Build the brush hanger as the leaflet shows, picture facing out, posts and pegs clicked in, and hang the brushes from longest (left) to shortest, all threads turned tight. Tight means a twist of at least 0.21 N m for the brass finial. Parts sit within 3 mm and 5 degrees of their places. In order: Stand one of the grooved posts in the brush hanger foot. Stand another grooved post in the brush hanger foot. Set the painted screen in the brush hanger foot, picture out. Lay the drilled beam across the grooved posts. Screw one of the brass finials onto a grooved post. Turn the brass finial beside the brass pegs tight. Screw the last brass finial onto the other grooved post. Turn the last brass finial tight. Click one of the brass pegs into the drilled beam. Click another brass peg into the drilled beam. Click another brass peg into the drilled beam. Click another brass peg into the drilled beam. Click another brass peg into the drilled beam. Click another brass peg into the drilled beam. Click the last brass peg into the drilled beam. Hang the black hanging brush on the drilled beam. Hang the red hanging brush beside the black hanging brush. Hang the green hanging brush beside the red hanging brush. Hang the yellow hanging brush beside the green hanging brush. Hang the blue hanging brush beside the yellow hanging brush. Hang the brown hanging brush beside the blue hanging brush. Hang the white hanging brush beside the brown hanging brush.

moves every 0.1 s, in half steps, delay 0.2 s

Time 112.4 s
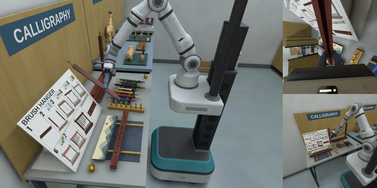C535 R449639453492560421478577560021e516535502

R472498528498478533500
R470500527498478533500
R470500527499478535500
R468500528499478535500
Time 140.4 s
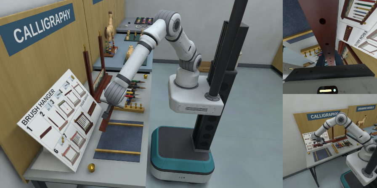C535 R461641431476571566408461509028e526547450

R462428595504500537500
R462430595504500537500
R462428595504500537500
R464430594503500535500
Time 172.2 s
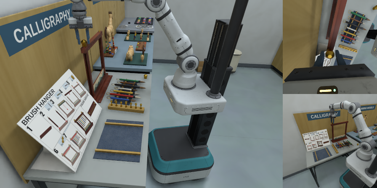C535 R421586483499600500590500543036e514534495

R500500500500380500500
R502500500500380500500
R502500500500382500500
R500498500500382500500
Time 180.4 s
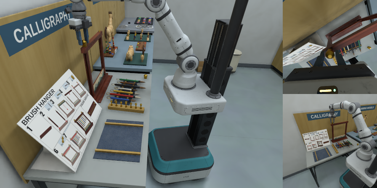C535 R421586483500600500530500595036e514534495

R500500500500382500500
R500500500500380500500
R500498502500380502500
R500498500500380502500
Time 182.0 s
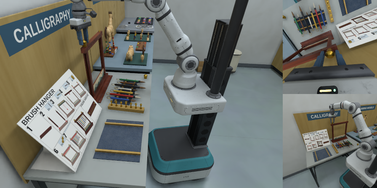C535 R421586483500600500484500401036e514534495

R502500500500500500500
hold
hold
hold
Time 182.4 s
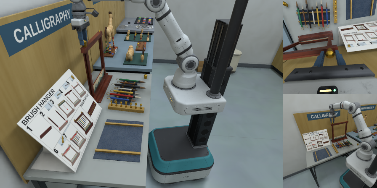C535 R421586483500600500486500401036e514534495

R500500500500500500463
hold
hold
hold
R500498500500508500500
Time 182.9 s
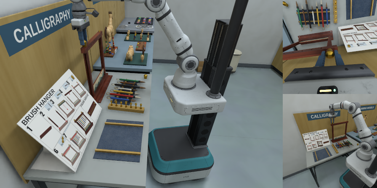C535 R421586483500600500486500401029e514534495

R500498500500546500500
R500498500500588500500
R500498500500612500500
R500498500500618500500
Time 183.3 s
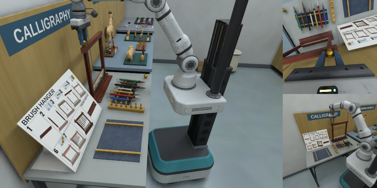C535 R421586483500600500458500409028e514534495

R500498500500620500500
R500498500500620500500
R500498500500618500500
R500498500500618500500
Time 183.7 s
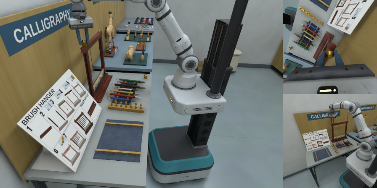C535 R421586483500600500405500469028e514534495

R500498500500620500500
R500498500498620500500
R500498500498620500500
R500498500500620500500
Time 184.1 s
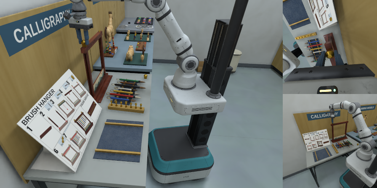C535 R421586483499600500412499548028e514533495

R500498500500618500500
R500498500498618500500
R500498500498620500500
R500498500498620500500
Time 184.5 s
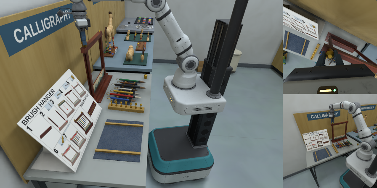C535 R421586483499600500475499597028e514533495

R500498500498620500500
R500498500498618500500
R500498500498618500500
R500498500498620500500
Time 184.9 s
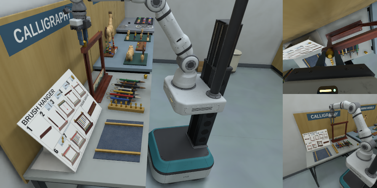C535 R421587483500600501554500584028e514534494

R500498500498620500500
R500498500498620500500
R500498500498618502500
R500498500500620502500
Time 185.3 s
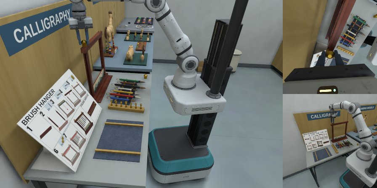C535 R421587483500600500600500507028e514534495

R500498500500620502500
R500498500500620500500
R500498500500618500500
R500496500500610500500
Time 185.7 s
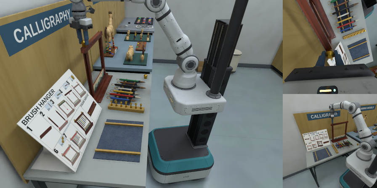C535 R421587483500600500573500431028e514534495

R500496500500574500500
hold
hold
hold
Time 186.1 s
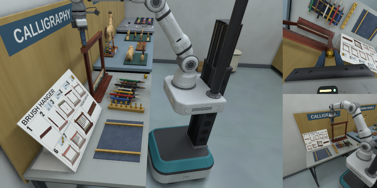C535 R421587483500600500538500407028e514534495

R500496500500500502510
R500496500500500502508
R500496500500500500500
hold
R500502500500476500500
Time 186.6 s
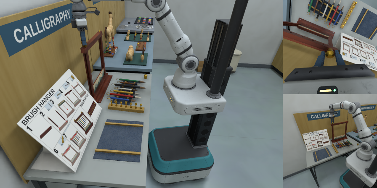C535 R421586483499600500538500407037e514533495

R502500502500434500500
R502500502500402500500
R500500500500390500500
R500500500500386500500
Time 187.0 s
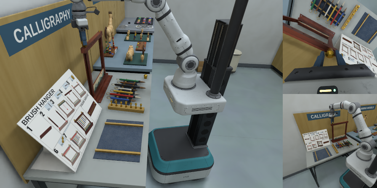C535 R422586483500600500562500422036e514534495

R500500500500386500500
R500500500500386500500
R500500500500386500500
R500498500500386500500
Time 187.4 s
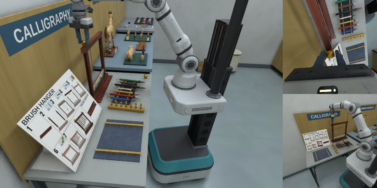C535 R421586483500600500599500488036e514534495

R500500500500386502500
R500500500500386502500
R502500500500386500500
R500498500502388500500
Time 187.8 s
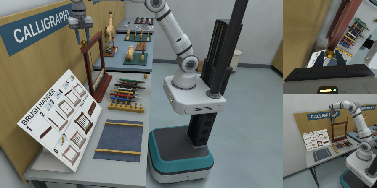C535 R421586483499600500572501569036e514533495

R500500500502388500500
R500500500500386500500
R502500500500386500500
R500500500500410500500
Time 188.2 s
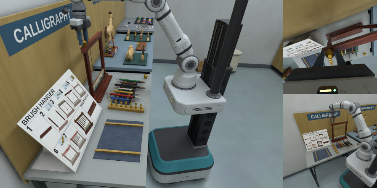C535 R421586483499600500512500599036e514534495

R500498500500452500500
R500498500
hold
hold
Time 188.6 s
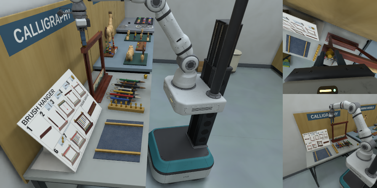C535 R421586483500600500462500593036e514534495

R500500500500500500463
hold
hold
hold
R500500500500508500500
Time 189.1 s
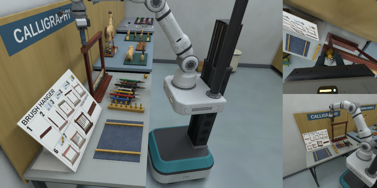C535 R421586483500600500462500593029e514534495

R500500500500544500500
R500500502500584500500
R500500500500608500500
R500500500500612500500
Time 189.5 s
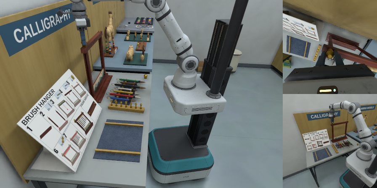C535 R421586483500600500480500598028e514534495

R500500500500614500500
R500500500500614500500
R500500500500614500500
R500498500500614500500
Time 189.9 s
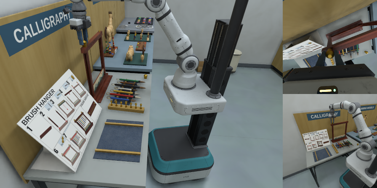C535 R421586483499600500555500584028e514534495

R500498500500614500500
R500498500498614500500
R500498500498614500500
R500498500498614500500
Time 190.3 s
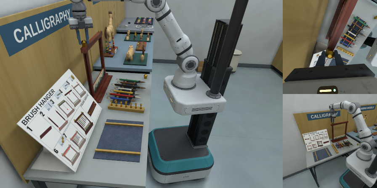C535 R421586483499600500598500520028e514534495

R500498500500614500500
R500498500500614500500
R500498500500616500500
R500500500500610500500
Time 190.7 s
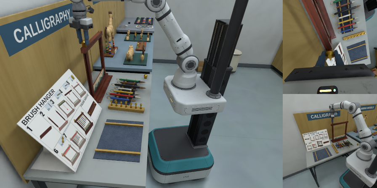C535 R421586483500600500579500438030e514534495

R500500500500572500500
R500500500500532500500
hold
hold
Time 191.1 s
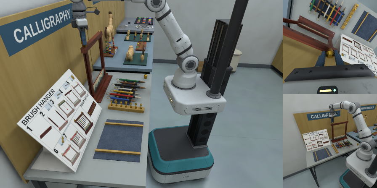C535 R421586483500600500540500408029e514534495

R500500500500502500519
hold
hold
R500500500500502500500
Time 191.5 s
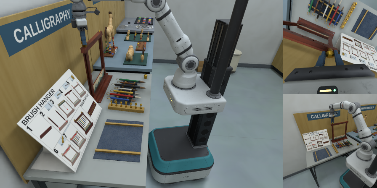C535 R421586483500600500539500408035e514534495

R500496500
R500480502500500500500
R505464503500496500500
R515458508500488498500
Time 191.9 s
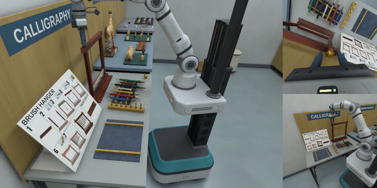C535 R421586483500600500538500407047e514534495

R528464514500478498500
R540480523497468496500
R547498532497462496500
R549514536497460496500
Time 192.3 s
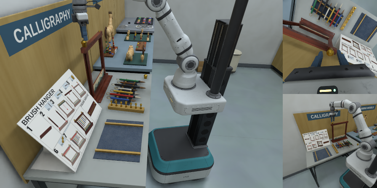C535 R426578485501600499550499414047e517531496

R547520534497460496500
R545522534497458496500
R541526537497458496500
R541530537498460498500
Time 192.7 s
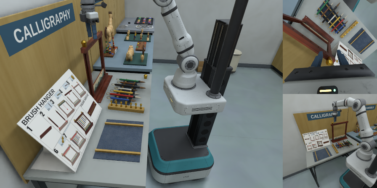C535 R435582492504600498572496431047e526526499

R539532537498460498500
R539534535498458498500
R537536535498458498500
R536538537498460500500
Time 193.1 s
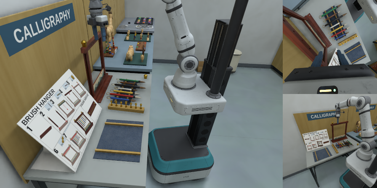C535 R443588500506600498589494455047e533523501

R536540537498460500500
R536542537498460500500
R535542535498458500500
R536542537498458500500
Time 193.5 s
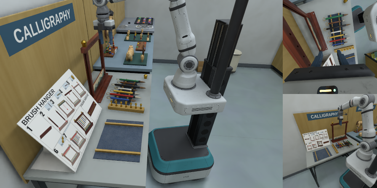C535 R450595506506600498597494478047e538521503

R536542537498458500500
R536542537498460500500
R535544535498460500500
R536544537498460500500
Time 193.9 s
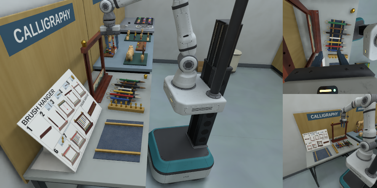C535 R457605515506600498599494511047e542520505

R536544537498458500500
R535544535498458500500
R535546535498458502500
R535546535498460502500
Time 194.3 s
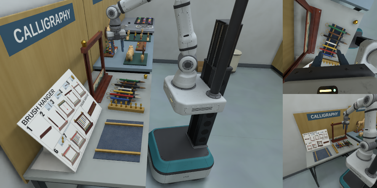C535 R464613521506600498593495535047e545519507

R535544535498460502500
R537544535498460500500
R537544533498458502500
R537546535498458502500
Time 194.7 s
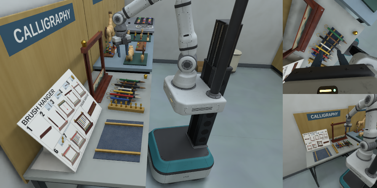C535 R472624529506600498578496563047e546519508

R537544533498458502500
R537546533498460502500
R537544533498460502500
R539544533500460502500
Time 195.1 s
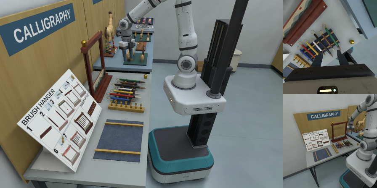C535 R478632535505600498559498580047e547519510

R539544533500458502500
R539546531500458502500
R539544533498458502500
R539544531498460502500
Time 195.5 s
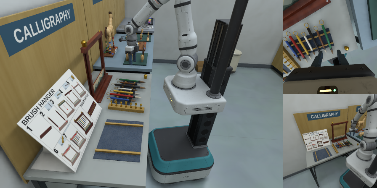C535 R486641542503600499534500594047e546520513

R539544531500460502500
R538544529500458502500
R540542529500458502500
R542542528500460502500
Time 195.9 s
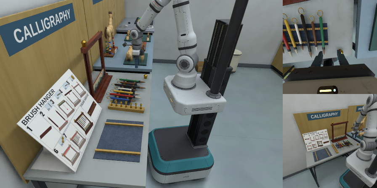C535 R494651549502600499503501600047e544521518

R540542529500460502500
R540542529500458502500
R538540527502460502500
R535534521502466502500
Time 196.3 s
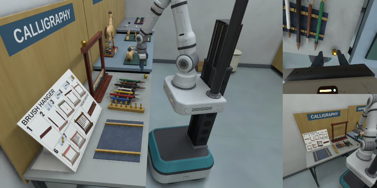C535 R502659554501600499478501598047e542523524

R527526516502474502500
R516514510500484500500
hold
hold
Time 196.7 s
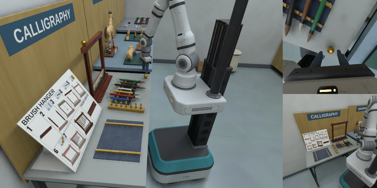C535 R508665558500600500457500590047e541524529

hold
R500514502
R501528504
R501538504
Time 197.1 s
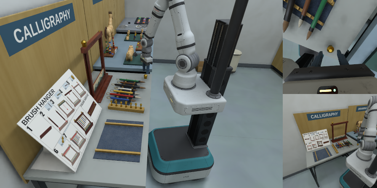C535 R508665558500600500456500590047e540525529

R500538502
R502536500
R500530500
R500516500
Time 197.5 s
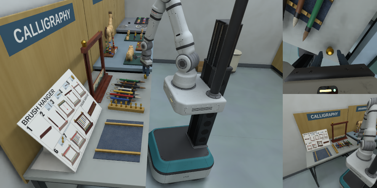C535 R508674559500600500456501590047e534529535

hold
hold
R500500500500500500460
R500500500500500500460
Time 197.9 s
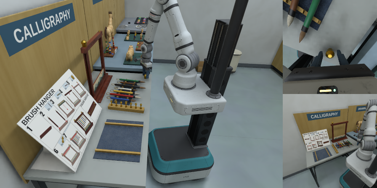C535 R508676559500600500456500590047e533530537

R500500500500500500460
hold
R500500500500500500461
hold
hold
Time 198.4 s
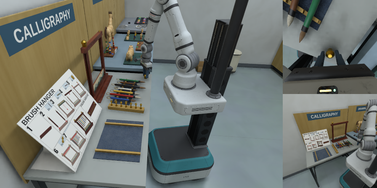C535 R508676559500600500456500590029e533530537

hold
R500496500
R500482502
R496464503500498500500
R484440504500492500500
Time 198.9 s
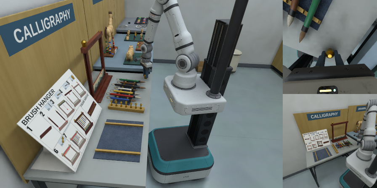C535 R508674559500600500456500590028e534529536

R467426507500484498500
R445420512499474496500
R430424516499466494500
R420426519499462494500
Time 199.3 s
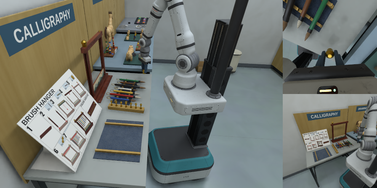C535 R501659561502600500444501583028e540524528

R418426518501460496500
R420426517501460496500
R422426519501458496500
R424428521499458496500
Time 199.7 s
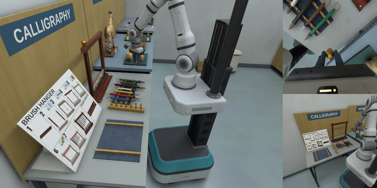C535 R486646564506600501426503567028e539524524

R428428522500458498500
R432430522500460498500
R435430523500460498500
R437432523498460498500
